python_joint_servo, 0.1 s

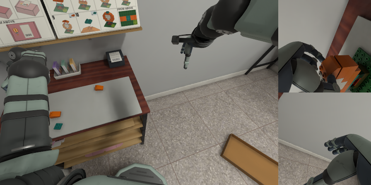R joints 154 14 41 96 47 -22 -11, 550 -115 1104, 0 0 -100, 100 0 0, 81, tips 13 -10 103, 18 89 104, 3 90 105, -11 90 102. L joints 108 25 -35 45 51 -71 24, 387 629 930, -36 -19 -91, 46 -89 0, 19, tips 14 -17 91, 15 -60 92, 5 -37 53, -9 -36 47. Torso joints 672. Base. Camera 129 12 1398, 60 8 -79, 14 -99 0
right.servo_j([2.682, 0.245, 0.723, 1.671, 0.812, -0.381, -0.192])
right.gripper.move(0.081)
right.move_thumb(0.013, -0.010, 0.103)
right.move_index(0.018, 0.089, 0.104)
right.move_middle(0.003, 0.090, 0.105)
right.move_ring(-0.011, 0.090, 0.102)
left.servo_j([1.877, 0.436, -0.608, 0.785, 0.887, -1.248, 0.425])
left.gripper.move(0.019)
left.move_thumb(0.014, -0.017, 0.091)
left.move_index(0.015, -0.060, 0.092)
left.move_middle(0.005, -0.037, 0.053)
left.move_ring(-0.009, -0.036, 0.047)
torso.move(0.672)
base.move(0.000, 0.000, 0.000)

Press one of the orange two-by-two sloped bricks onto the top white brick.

right.servo_j([2.682, 0.246, 0.723, 1.671, 0.811, -0.381, -0.193])
left.servo_j([1.882, 0.433, -0.611, 0.789, 0.889, -1.249, 0.422])
left.gripper.move(0.024)
left.move_thumb(0.013, -0.012, 0.091)
left.move_index(0.014, -0.065, 0.092)
left.move_middle(0.005, -0.037, 0.054)
left.move_ring(-0.009, -0.035, 0.048)
